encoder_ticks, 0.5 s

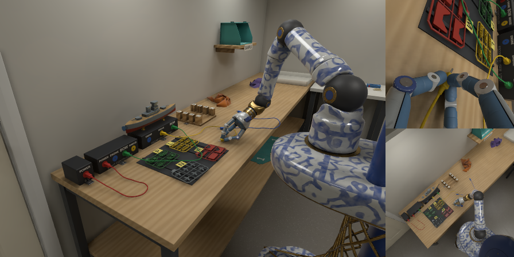R joints 42 57 2 109 -110 -57 79, 484 -93 24, 42 71 -57, 90 -21 39, 5, tips 0 -13 145, 4 2 145, -11 8 146. Torso joints 576. Base. Camera 49 826 514, 51 -76 -41, -83 -55 0
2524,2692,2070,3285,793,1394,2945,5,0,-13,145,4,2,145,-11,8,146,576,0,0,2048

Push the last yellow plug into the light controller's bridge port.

2480,2487,2055,3345,770,1344,3099,0,0,-7,143,1,0,143,-4,1,141,576,0,0,2048
